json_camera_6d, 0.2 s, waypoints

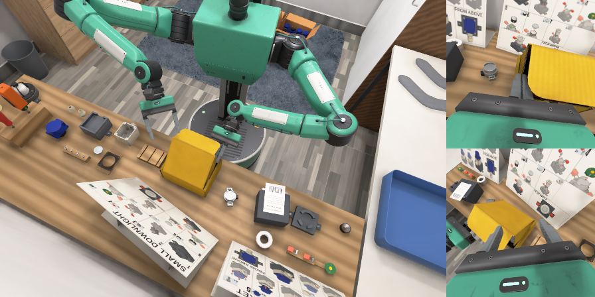R -204 -56 852, 19 93 30, -94 27 -22, 81. L -25 42 943, -40 92 -4, -91 -39 14, 2. Base. Camera 964, 5 -47 -88
{"right": {"position": [-0.204, -0.056, 0.852], "rotation": [0.289, 0.239, -0.927, -0.938, 0.265, -0.224], "gripper": 0.081}, "left": {"position": [-0.025, 0.042, 0.943], "rotation": [-0.111, -0.092, -0.990, -0.911, -0.388, 0.138], "gripper": 0.002}, "base": [0.000, 0.000, 0.000]}

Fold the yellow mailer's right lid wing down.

{"right": {"position": [-0.185, -0.049, 0.852], "rotation": [0.396, 0.255, -0.882, -0.874, 0.401, -0.276], "gripper": 0.093}, "left": {"position": [-0.026, 0.043, 0.944], "rotation": [-0.114, -0.086, -0.990, -0.910, -0.392, 0.138], "gripper": 0.000}, "base": [0.000, 0.000, 0.000]}
